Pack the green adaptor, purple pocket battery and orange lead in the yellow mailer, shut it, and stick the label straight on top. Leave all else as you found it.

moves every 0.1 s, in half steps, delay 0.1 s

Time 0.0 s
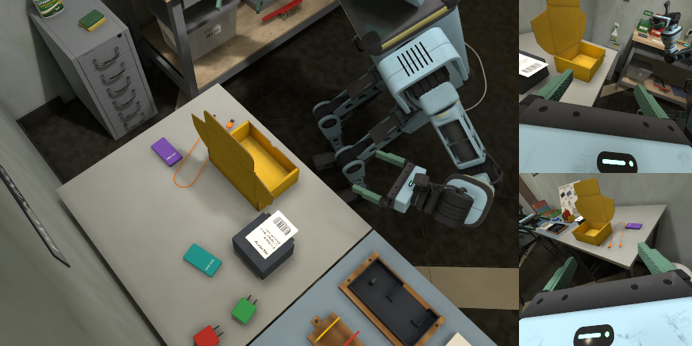C561 R484727506488527404401505514110e520771599 L567736377420523555557502582110e656769390

hold
B503500503
B512499510
B524498521
B536497531
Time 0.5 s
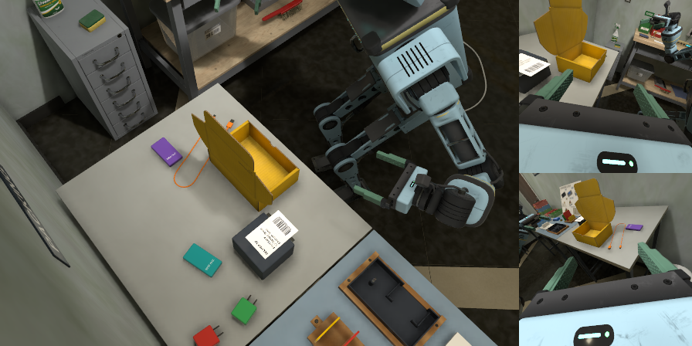C561 R482727503490527404401505512110e516771598 L567736376419523554556502583110e656769390

B546497539
B555497546
B560498551
B563498554
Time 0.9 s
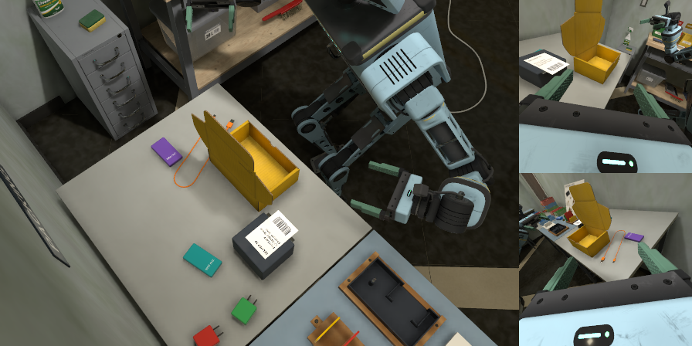C561 R461727481502527404400505500110e488771582 L562736366413523543545502589110e650769392

B564498555
B563497555
B560497552
B554497546
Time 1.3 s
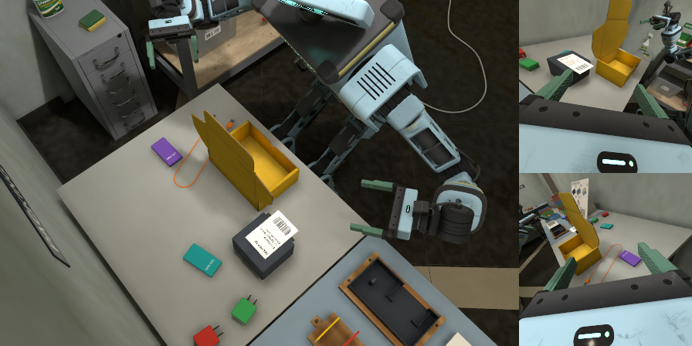C561 R440727449518527405402505483110e449771552 L559736352407523528529502596110e641769392

B545498539
B536498531
B525499522
B513499512
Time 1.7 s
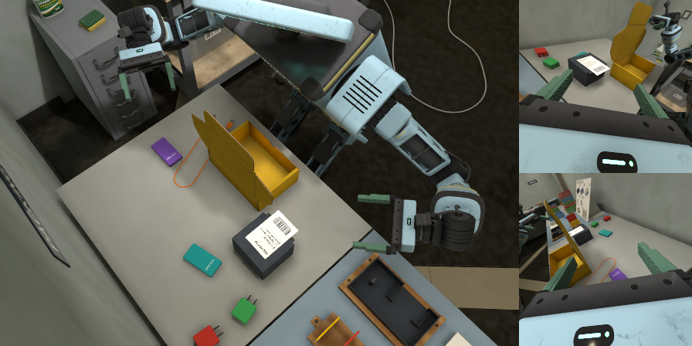C561 R429727425528527408404505472110e424771527 L558737342404523517518501598110e634769392

hold
hold
hold
hold
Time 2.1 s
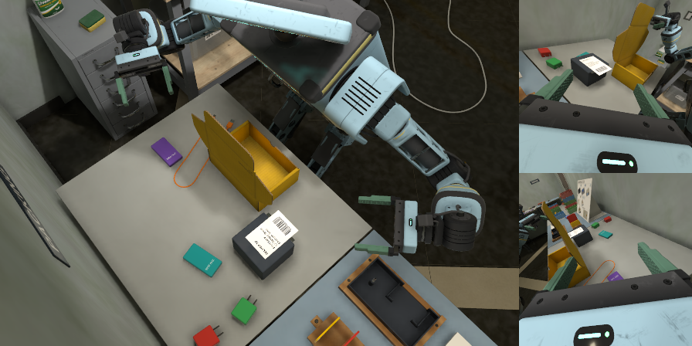C561 R429727423530527408405505471110e421771522 L558736342404523516517502599110e633769391

hold
hold
hold
R501488524
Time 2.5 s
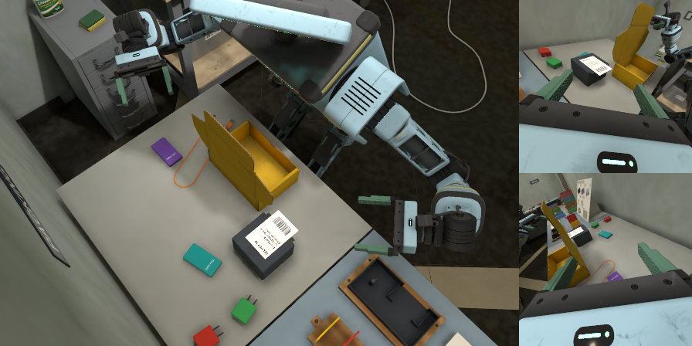C561 R428727423529527408405505471110e421771522 L558736342404523516517502599110e633769392

R501476552
R505466576
R507456588502500498500
R515448589510498495500
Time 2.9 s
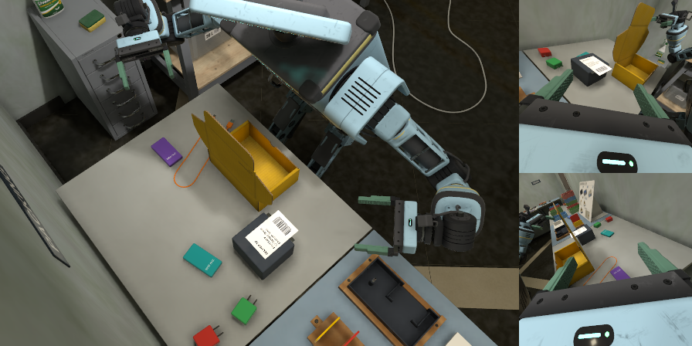C561 R429721435529527408404505471110e421768529 L558736342404523516517502599110e633769391

R525444581518498493500
R537438554523498491500
R550434525525498490500
R548446493524500493500e456390499
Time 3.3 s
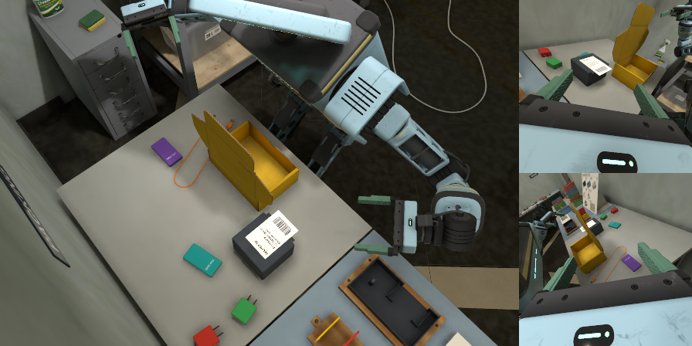C561 R435709450532538413405515472110e417755539 L558736342404523516517502599110e633769391

R536466470520500495500e460416466
R529476456518500495500e460440436
R529478442518500495500e460448408
R530478426520500497500
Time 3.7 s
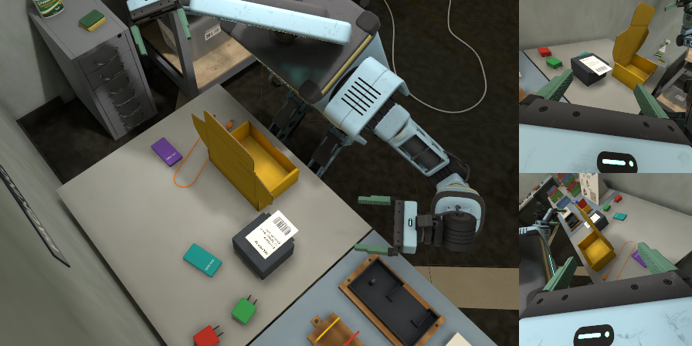C561 R443702443534550420406523475110e408736533 L558736342404523516517502599110e633769391

R529484414524500501500
R526490406526502500500
R520494403526502502500
R514500401526502504500
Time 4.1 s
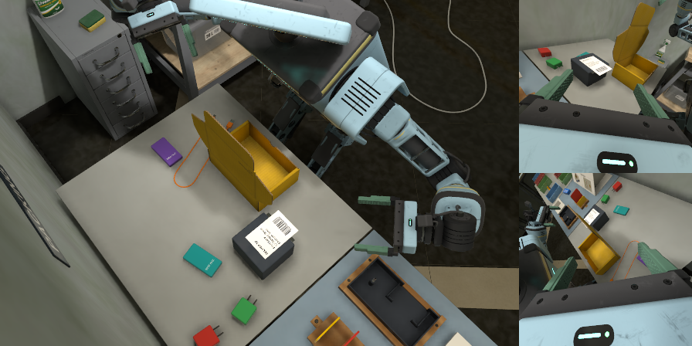C561 R449699423534564431406528480110e402723507 L558736342404523516517502599110e633769391

R508506399526502504500
R502514400526502506500
R496526404527502508500
R490540408525502511500
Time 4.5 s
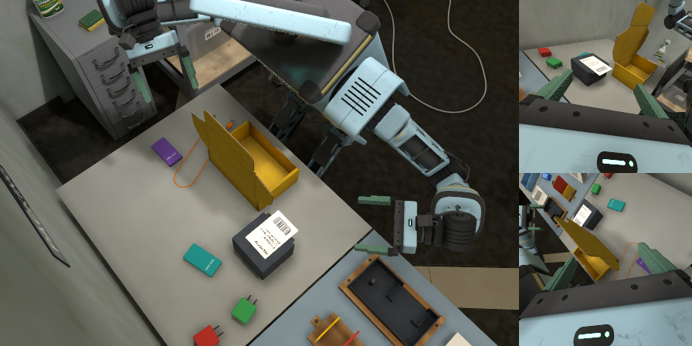C561 R451701402529579446405527487110e406711483 L558736342404523516517502599110e633769391

R485560423525502513500
R481580445527502512500
R478596469527502514500
R482604493527502516500e505518486
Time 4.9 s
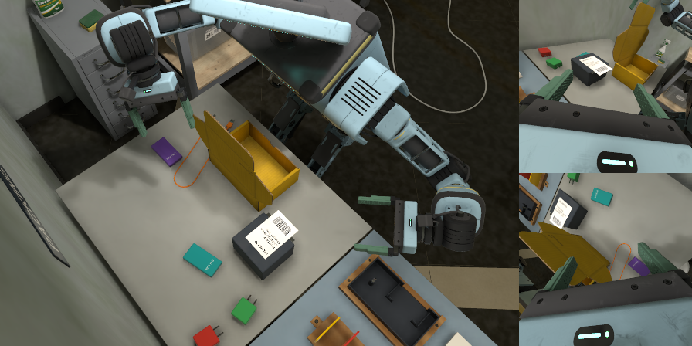C561 R448715387521591463402520493110e412708468 L558736342404523516517502599110e633769391

R489606513527502518500e498506502
R494604528527502520500e495498510
R498592532525500518500
R500574528521500515500
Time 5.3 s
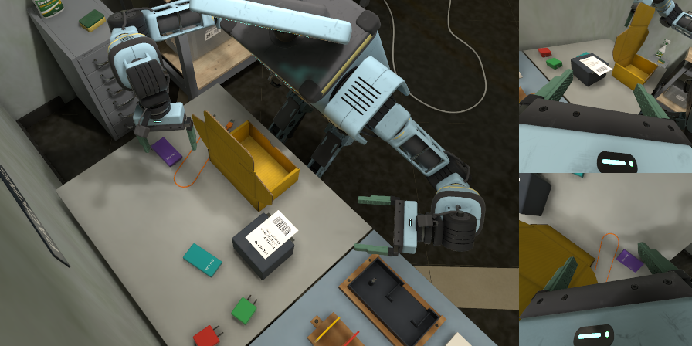C561 R446738391507598483400506497110e412710467 L558736342404523516517502599110e633769391

R501546520513500511500e500500500
R501522510506500506500e500488502
Re502494498
hold
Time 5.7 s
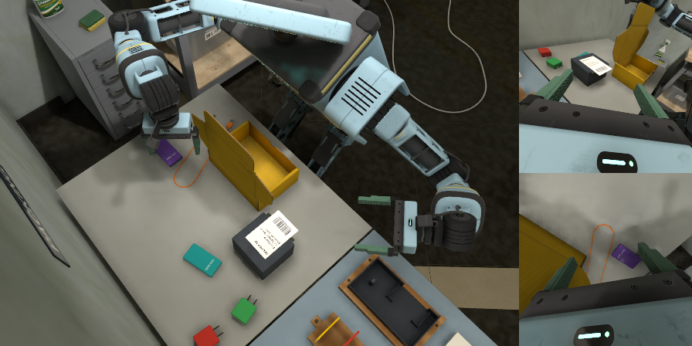C561 R446747394500600491400500497110e412711467 L558736342404523516517502599110e633769391

hold
R502524502
R504546506502500500500
R504568508504498500500
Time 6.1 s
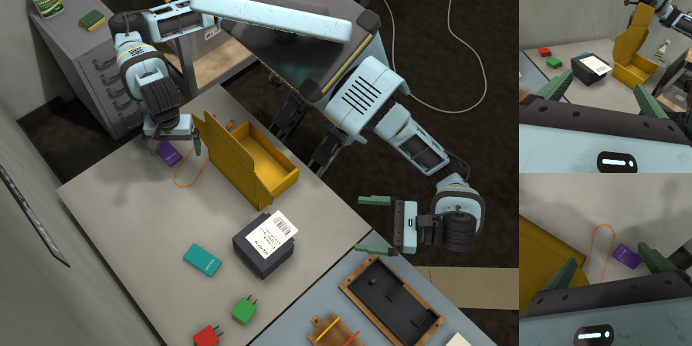C561 R446750395500600491400500497110e412712467 L558736342404523516517502599110e633769392

R504578508504498500500
R504580508
R504574508502500502500
R504566504
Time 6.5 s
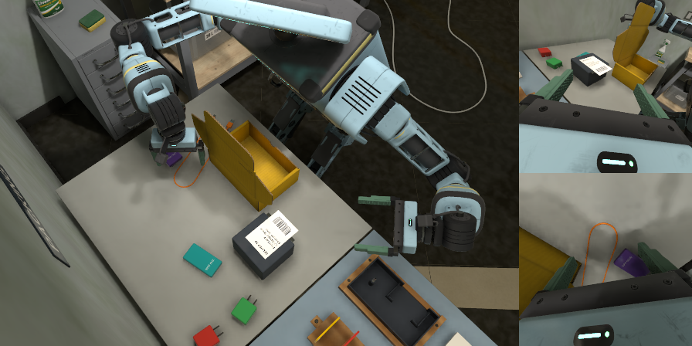C561 R447767396500600494400500496110e411721468 L558736342404523516517502599110e633769392

R502556502502500500500
R500546500
R500540500
R500522500
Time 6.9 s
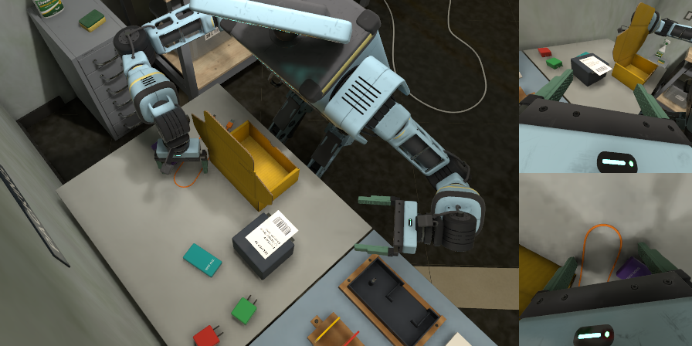C561 R448778397500600495400500496110e412727468 L558736342404523516517502599110e633769392

hold
R500506500500500500460
R500506500500500500460
R500506500500500500460
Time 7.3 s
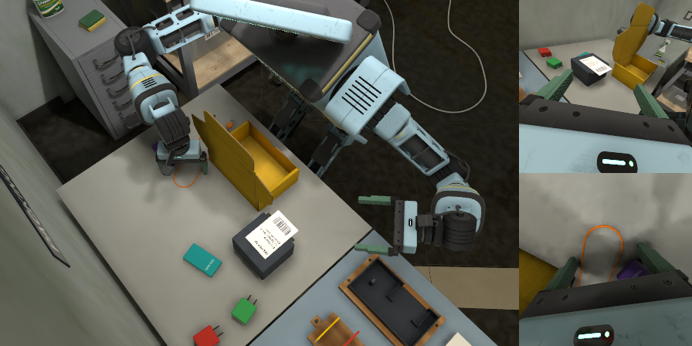C561 R448779397500600495400500496100e412728469 L558736342404523516517502599110e633769392

R496506500500500500460
R494506500500500500460
R496506502500500500490
R500506502500500500490
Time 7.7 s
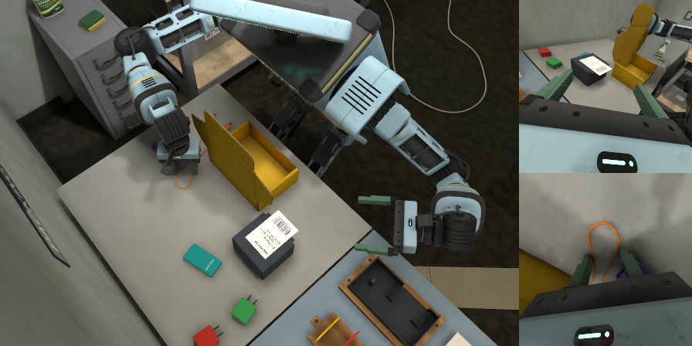C561 R448779397500600494400500496043e412728469 L558736342404523516517502599110e633769392

R496506500500500502490
R496506500502500500490
R494506500502500500490
R496506500500500500490
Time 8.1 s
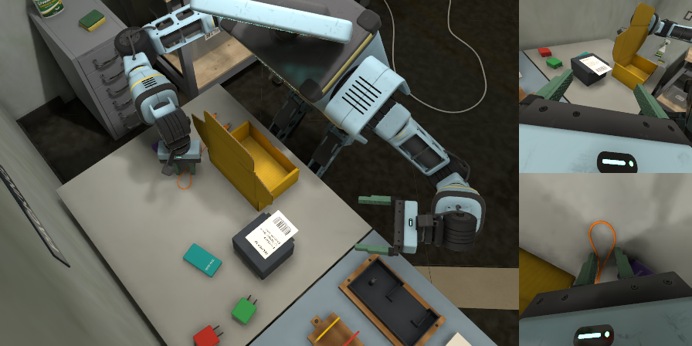C561 R448779397500600495400500496029e412729468 L558736342404523516517502599110e633769392

R500506500500500500490
R500506500500500500490
R500506500500500500490
R500506500500500500493
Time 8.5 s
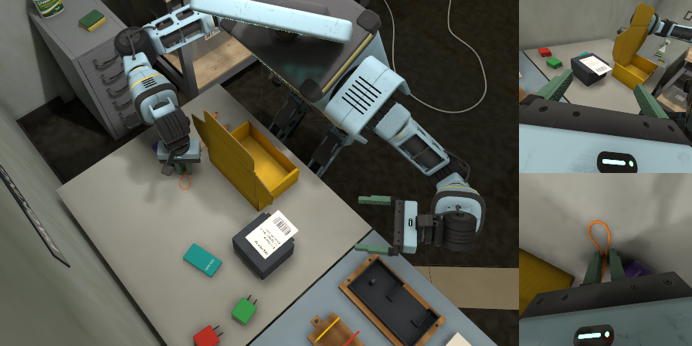C561 R448779397500600495400500495011e412728469 L558736342404523516517502599110e633769392

R500506500500500500495
hold
hold
hold
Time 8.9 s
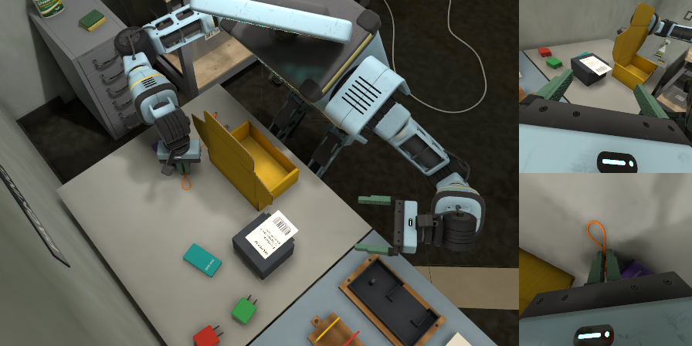C561 R448779397500600495400500495006e412728469 L558736342404523516517502599110e633769392

hold
R498506500500500500490
hold
hold
hold
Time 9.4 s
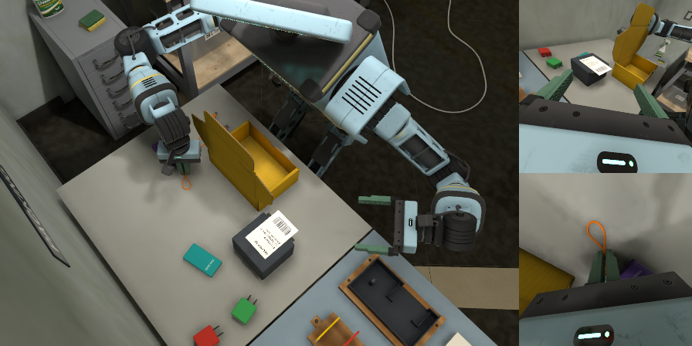C561 R448779397500600494400500495005e412729469 L558736342404523516517502599110e633769392

R490480507500502500500
R483452511
R477426517498500500500
R474414526498496500500
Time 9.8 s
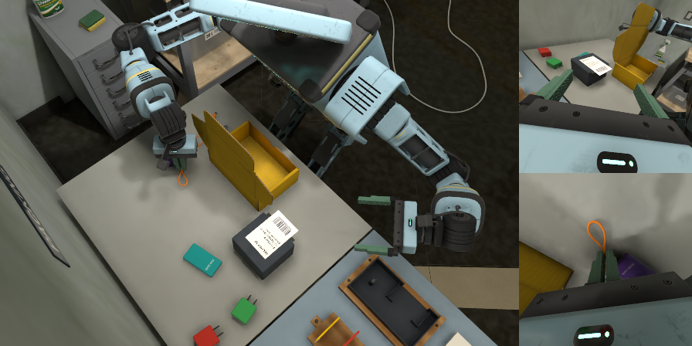C561 R445773398500600494400500496004e410726470 L558736342404523516517502599110e633769392

R468410534494492498500e479452545
R462410540490488499500
R461410544488486499500
R463410546488484497500
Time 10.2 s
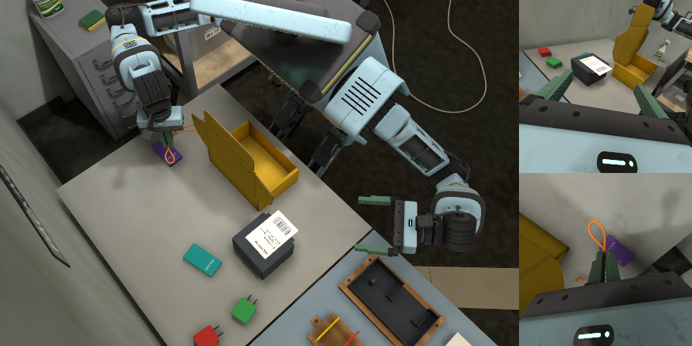C561 R438753406501599488401500489004e406717480 L558736342404523516517502599110e633769392

R465412548486482497500
R469412550484478497500
R477414551484476495500
R483416553484472493500
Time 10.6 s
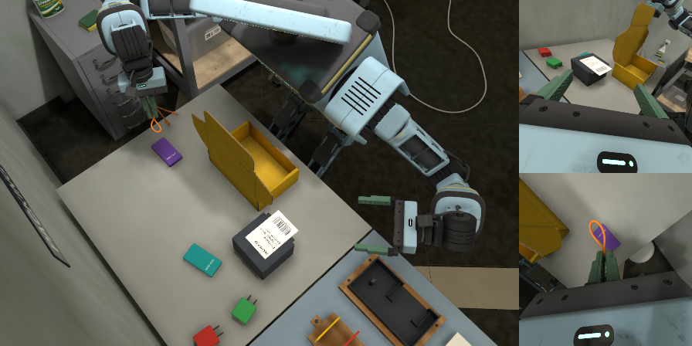C561 R430734417506597477403500474004e403711495 L558736342404523516517502599110e633769391

R491422553481470491500
R497428550481470491500
R499432548481470491500
R501434546483470491500e503492544
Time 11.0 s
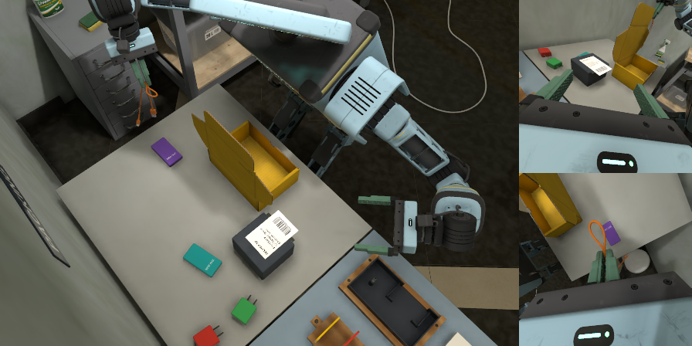C561 R428717428518592467412501453004e402709507 L558736342404523516517502599110e633769392

R500446538486474493500
R502460528490482495500
R501480516494490496500
hold
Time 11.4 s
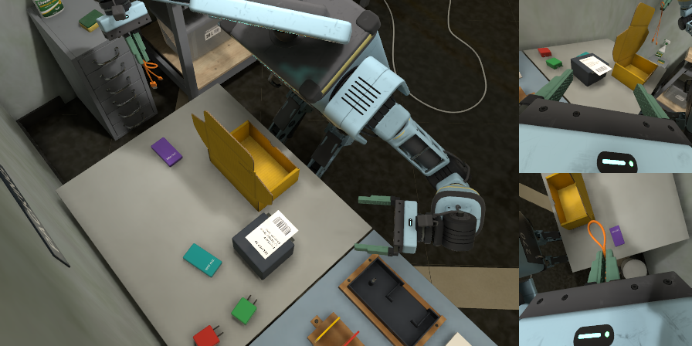C561 R428706436529588462421499439004e403708515 L558736342404523516517502599110e633769392

R500500500
hold
hold
hold
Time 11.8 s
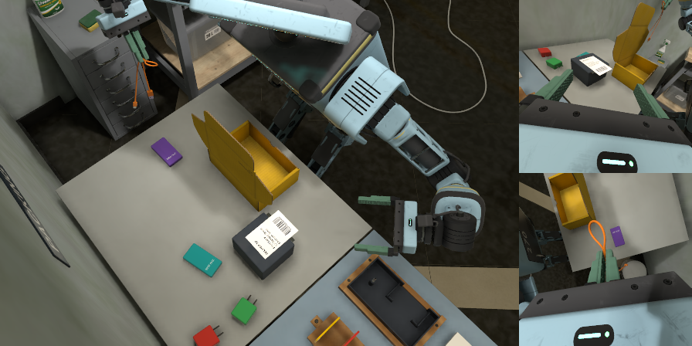C561 R428706436529587461421499439004e403708515 L558736342404523516517502599110e633769392

hold
hold
hold
hold
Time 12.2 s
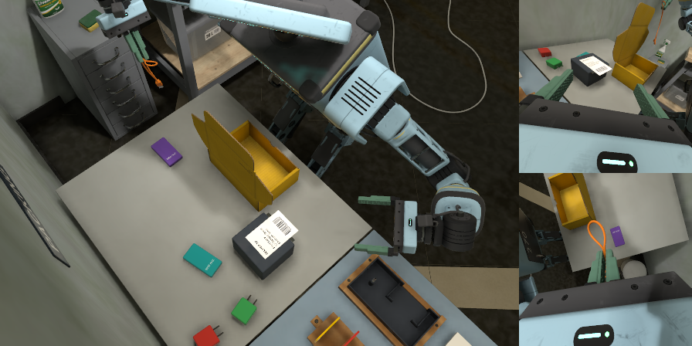C561 R428706436529587461421499439004e403708515 L558736342404523516517502599110e633769392

hold
hold
B499501500
B497504500
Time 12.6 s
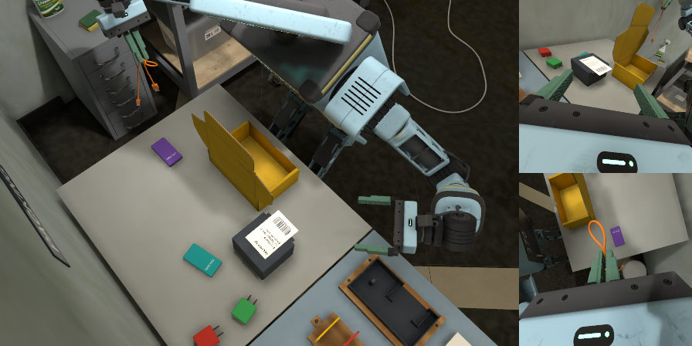C561 R428706436529587461421499439004e403708515 L558736342404523516517502599110e633769392

B494510500
B490517500
B487522499
B484526499
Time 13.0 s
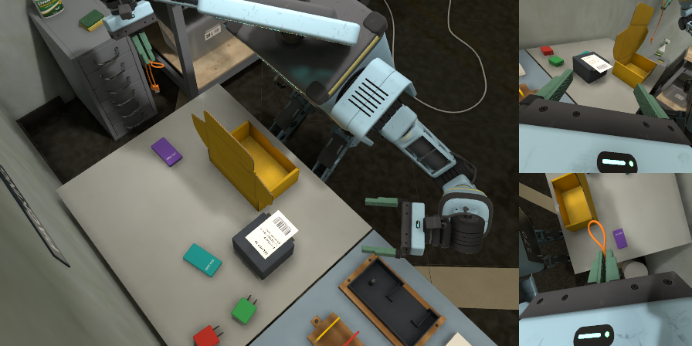C561 R434706434530587461421500439004e407708514 L564736340404523516517502599110e638769390

B482530500
B480533500
B479534499
B479535499
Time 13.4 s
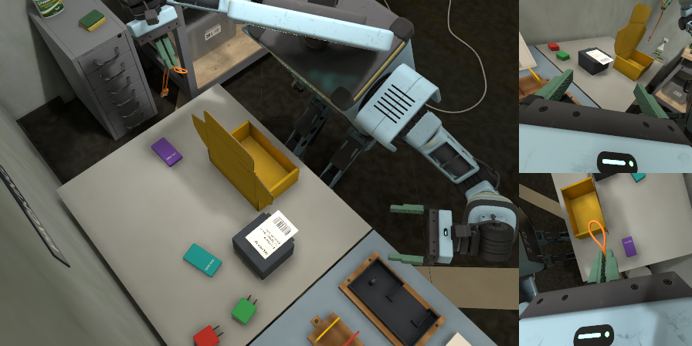C561 R449706430529587461421500439004e422708510 L579736336404523516517502598110e652769386

B479535499
B480533500
B481530500
B483526500
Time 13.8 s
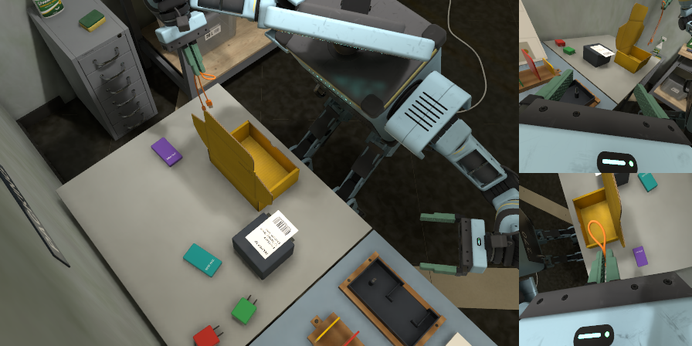C561 R466706425529588461421499439004e439708505 L596736331404523517517502598110e669769381

B486522499
B490518499
B493512500
B497506500
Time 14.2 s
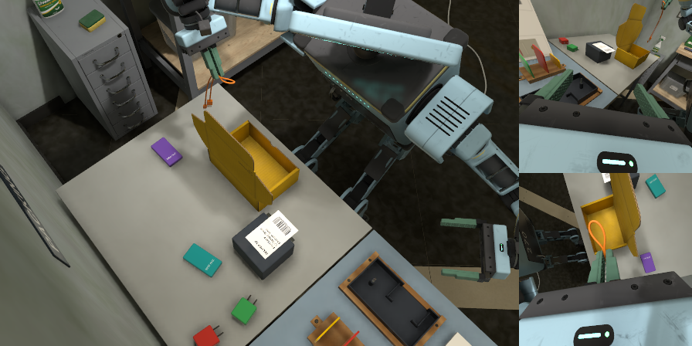C561 R477706422529588461421499439004e451708502 L606736328404523517518502598110e680769377

hold
hold
hold
hold
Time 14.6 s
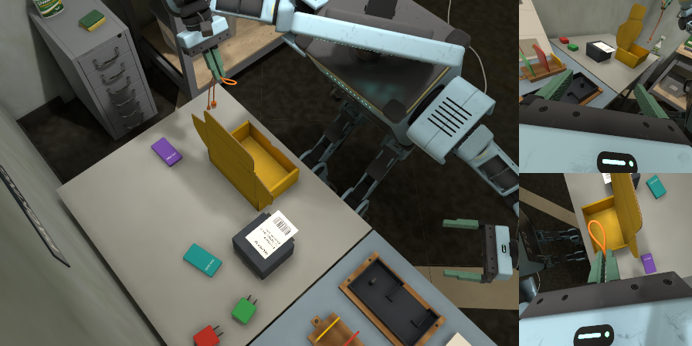C561 R477706422529587461421500439004e452708501 L606736327404523517518502598110e682769377

hold
hold
hold
hold
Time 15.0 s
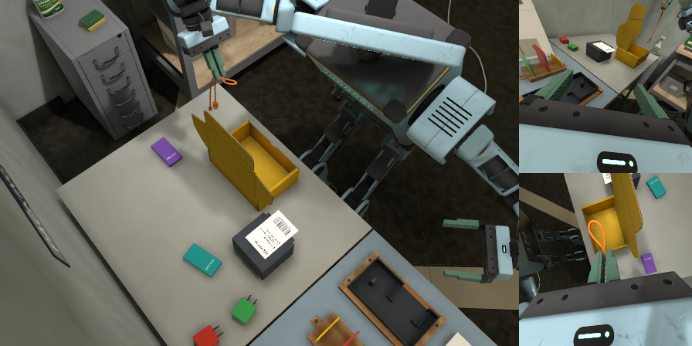C561 R477706422529587461421499439004e452708501 L606736327404523517518502598110e682769377

hold
hold
hold
hold
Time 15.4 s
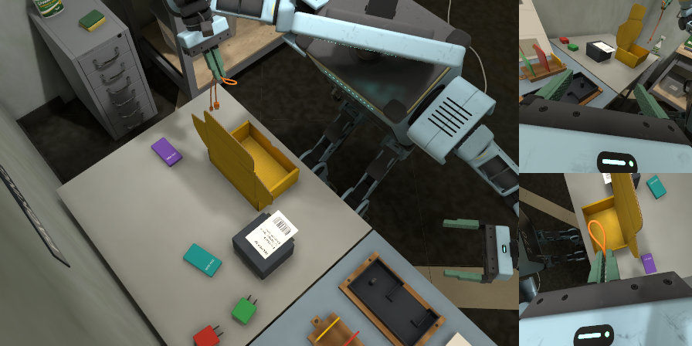C561 R477706422529587461421499439004e452708501 L606736327404523517518502598110e682769377

hold
R502500498500498500500
R511494489498492504500
R523488479495484508500
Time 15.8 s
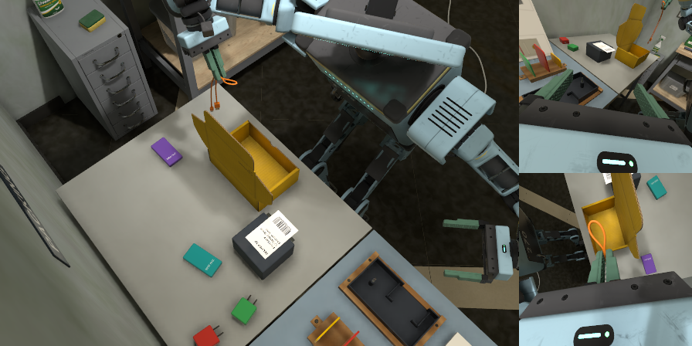C561 R478706422529588462421499438004e452708501 L606736327404523517518502598110e682769377

R534482468491478513500
R540480461489472517500
R544478459489470519500
R544480459489470517500
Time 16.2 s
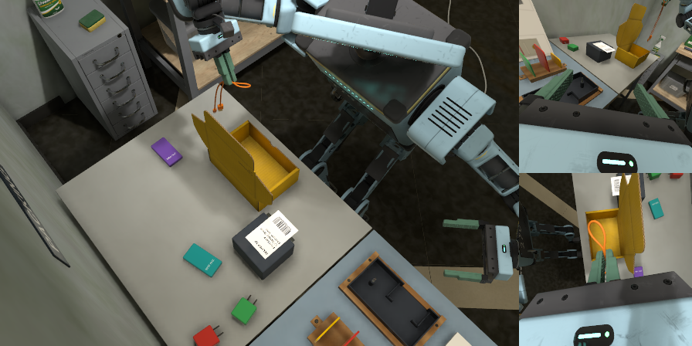C561 R485702414527588461435487425004e452705493 L606736327404523517518502598110e682769377

R541486457489470517500
R539494456489472519500
R535506454489472519500
R533516454489472519500
